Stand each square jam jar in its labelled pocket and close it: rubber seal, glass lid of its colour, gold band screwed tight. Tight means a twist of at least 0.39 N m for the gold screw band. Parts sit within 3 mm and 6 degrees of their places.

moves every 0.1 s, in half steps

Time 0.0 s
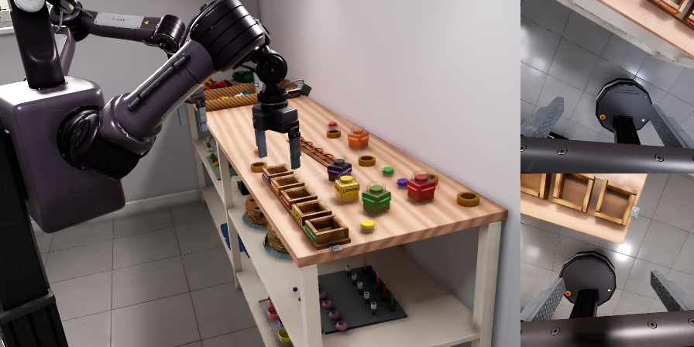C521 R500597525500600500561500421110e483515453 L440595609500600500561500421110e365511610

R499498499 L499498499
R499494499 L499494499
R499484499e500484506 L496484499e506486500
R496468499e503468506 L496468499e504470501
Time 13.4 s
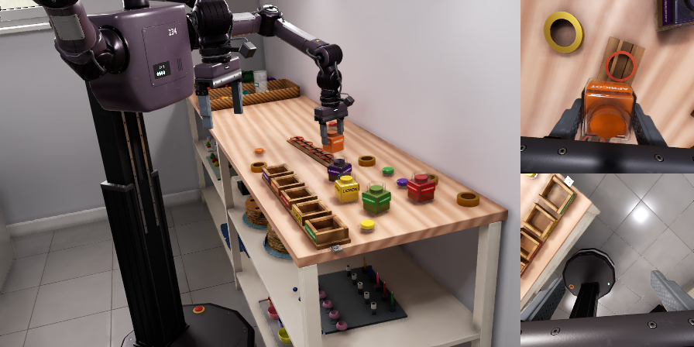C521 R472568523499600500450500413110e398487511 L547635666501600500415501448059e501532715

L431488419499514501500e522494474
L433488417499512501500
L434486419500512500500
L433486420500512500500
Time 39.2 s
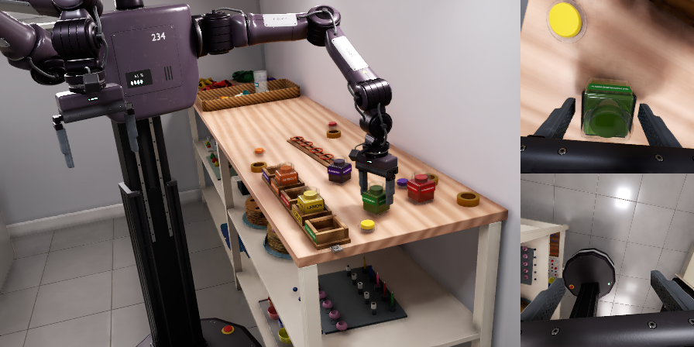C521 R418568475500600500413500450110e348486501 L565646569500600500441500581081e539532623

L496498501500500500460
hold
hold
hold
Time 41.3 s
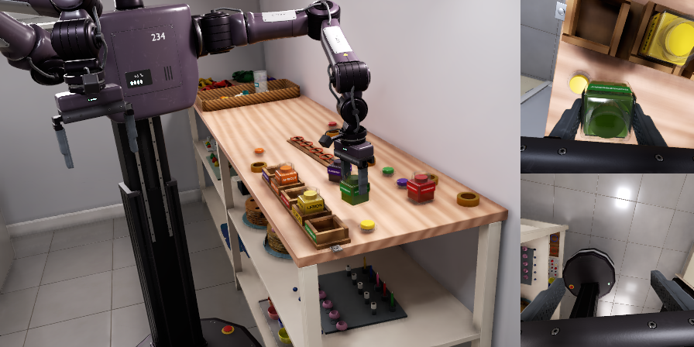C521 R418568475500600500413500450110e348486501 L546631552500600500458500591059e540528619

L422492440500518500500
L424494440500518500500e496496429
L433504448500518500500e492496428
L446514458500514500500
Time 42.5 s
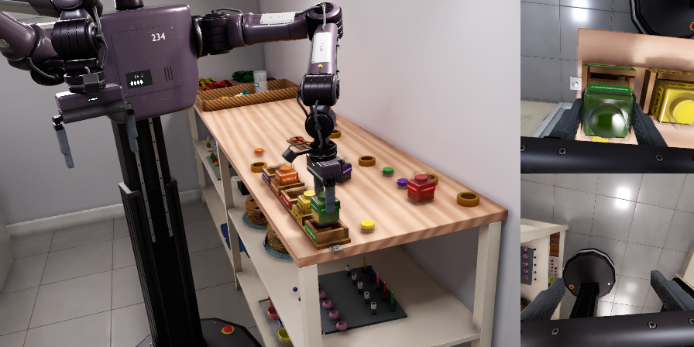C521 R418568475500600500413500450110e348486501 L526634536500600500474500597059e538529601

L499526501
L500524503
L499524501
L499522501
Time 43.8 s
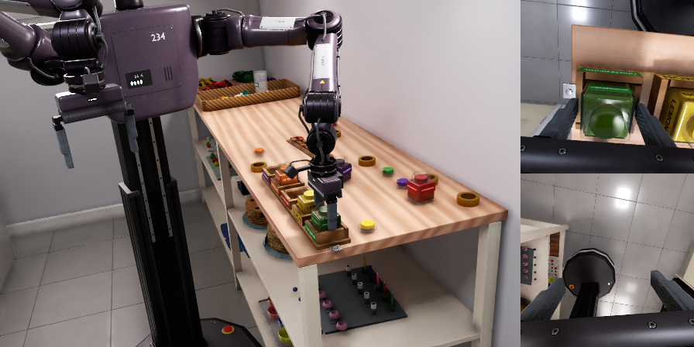C521 R418568475500600500413500450110e348486501 L526643536499600500474500597073e537533598

L501434504500500500508
L513424510
L529432522501498499500
L558454538e506474542
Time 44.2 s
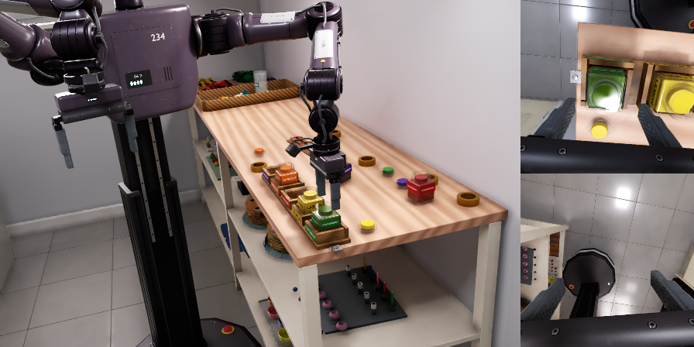C521 R418568475500600500413500450110e348486501 L530629538500600500473500596081e539528605

L581478551500498500500
L590496557500496500500
L591502558500496500500
L590502557500496500500
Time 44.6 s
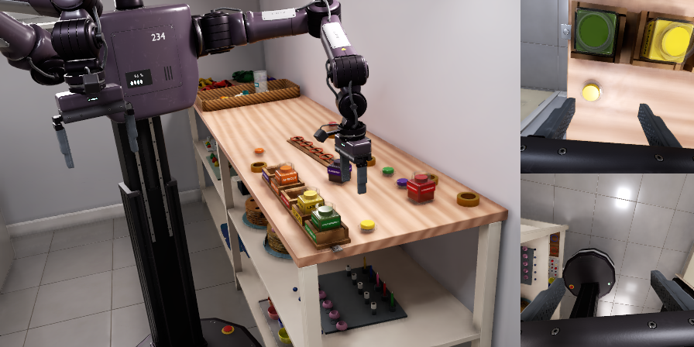C521 R418568475500600500413500450110e348486501 L549627550500600500471500596081e540526617

L590502557500496500500
L588502556500496500500
L588502556501496499500e499498504
L588502556501496499500
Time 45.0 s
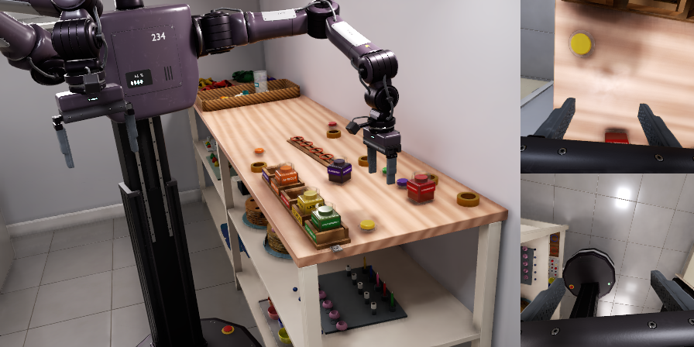C521 R418568475500600500413500450110e348486501 L570628562499600500468499595081e539527623

L590500554499496499500
L588502558
L587502557501496499500
L578504549
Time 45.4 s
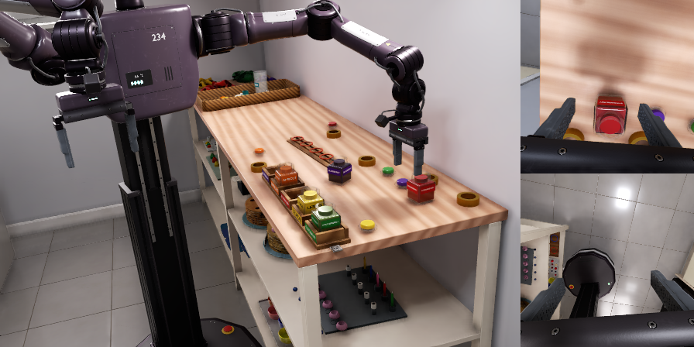C521 R418568475500600500413500450110e348486501 L590628575499600500466500594081e539528621

L564508540500498497500
L536506524
hold
hold
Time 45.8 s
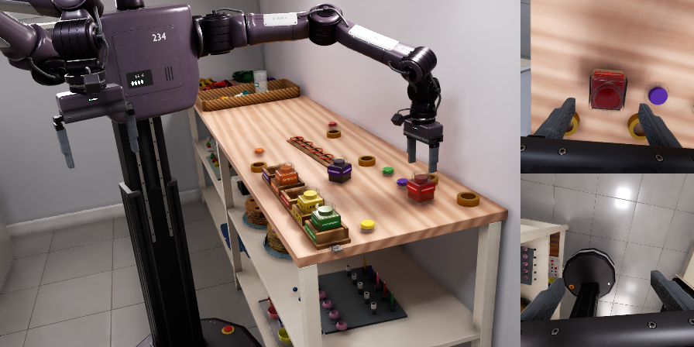C521 R418568475500600500413500450110e348486501 L599630580500600500465500594081e540531616

L496496501500498500500
L496496501
hold
L496502501
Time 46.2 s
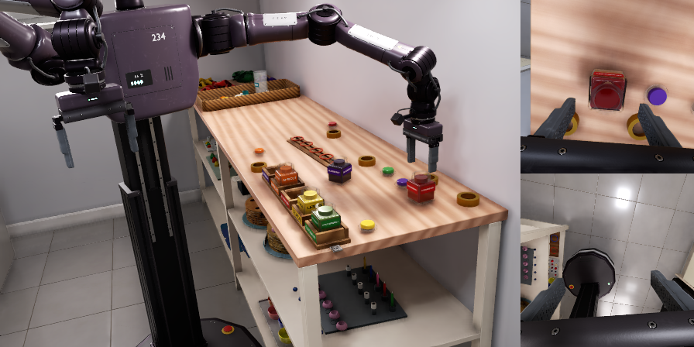C521 R418568475500600500413500450110e348486501 L599630580500600500464500593081e540531616

L496526501
L494550500
L494560500
L496560501
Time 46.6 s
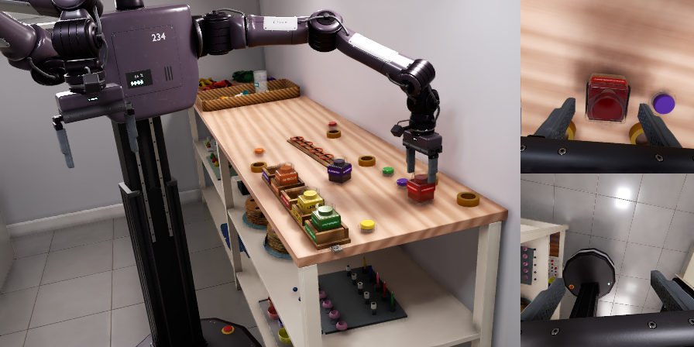C521 R418568475500600500413500450110e348486501 L599640580500600500464500593081e539536612

L496542501
L496522501
L497506503
hold
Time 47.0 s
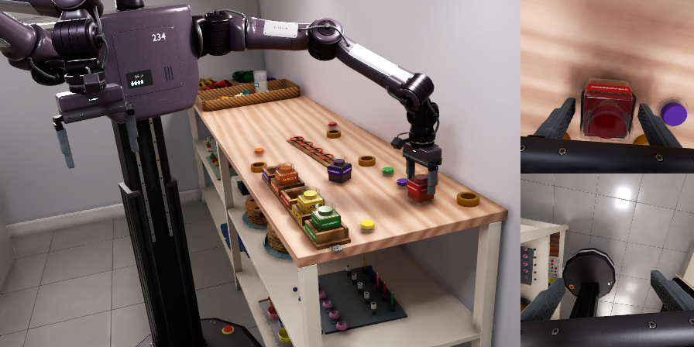C521 R418568475500600500413500450110e348486501 L599646580500600500464500593081e539540610

hold
L496498501500500500460
L496498501500500500460
L496498501500500500460
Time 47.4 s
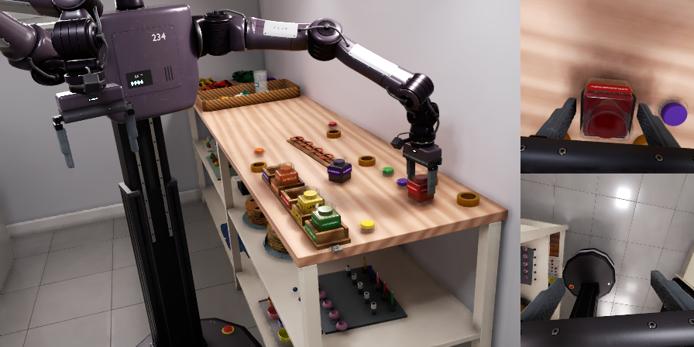C521 R418568475500600500413500450110e348486501 L599647580500600500464500593071e539540609

L496496501500500500460
L496496501500500500460
L496496501500500500490
L496496501500500500490
L494496500500500500490
hold
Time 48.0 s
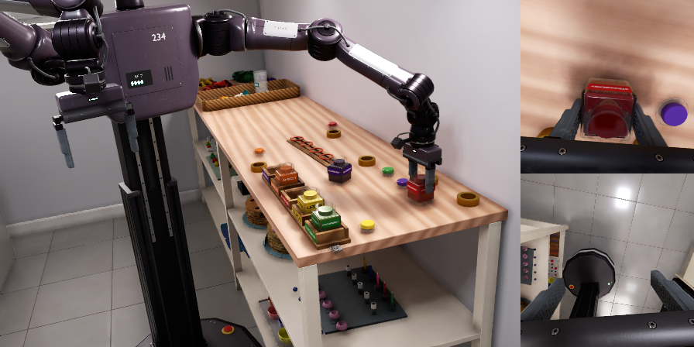C521 R418568475500600500413500450110e348486501 L599647580499600500464500593059e539540609

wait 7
L496494501
hold
hold
L494462500
L496428501
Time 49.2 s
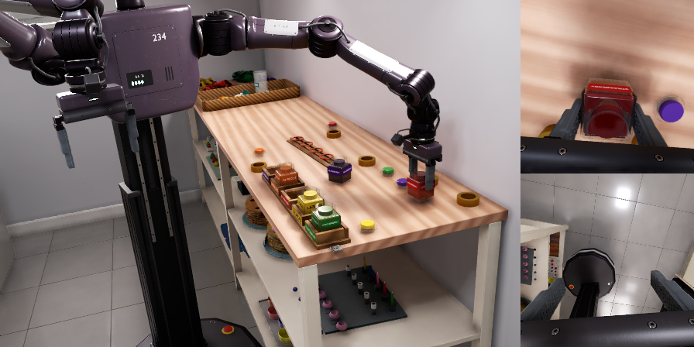C521 R418568475500600500413500450110e348486501 L599642580499600500464500593059e539538611

L494406503
L494400503
L496404501
L496420501
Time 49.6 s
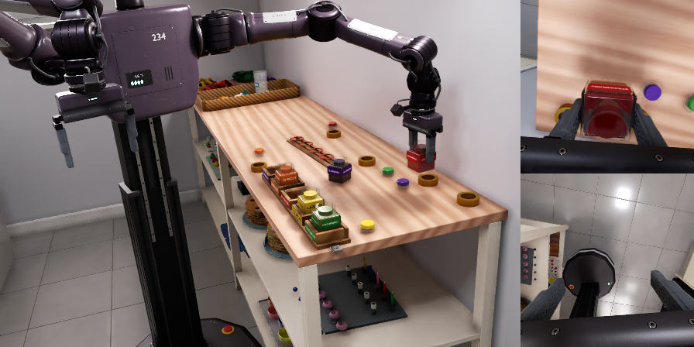C521 R418568475500600500413500450110e348486501 L599622580500600500464500593059e540529618

L494454500
L496484501
hold
hold
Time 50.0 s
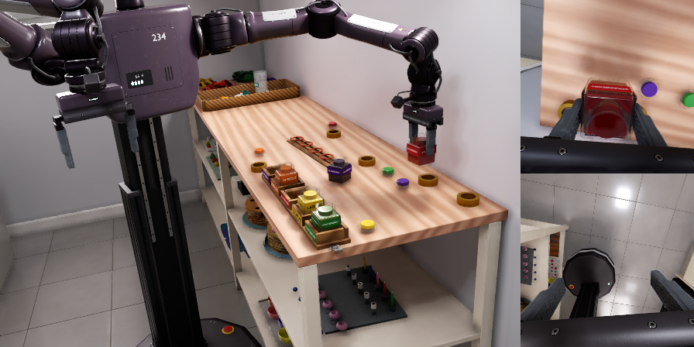C521 R418568475500600500413500450110e348486501 L599619580499600500464500593059e539527619

hold
hold
B497498503
B488494512
B475487524
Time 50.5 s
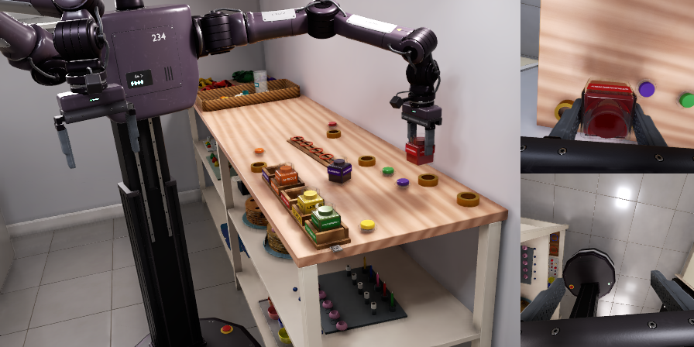C521 R419569476499600500414500449110e347486501 L598619584499600501463499593059e537527623

B463480535
B454475543
B449473547
B450473547
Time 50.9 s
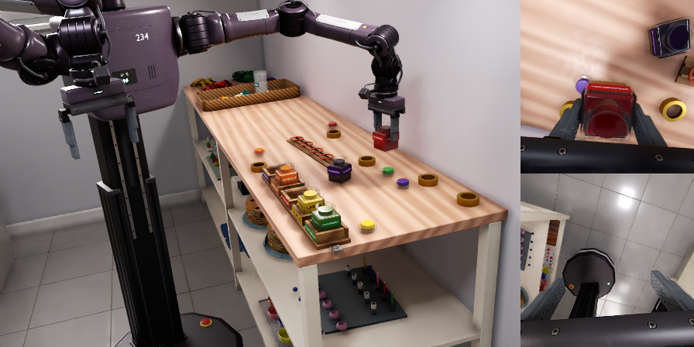C521 R414567491500600500421500438110e341486506 L579618620499600500451500587059e515526651

B454475544
B461479538
B471485529
B484491517
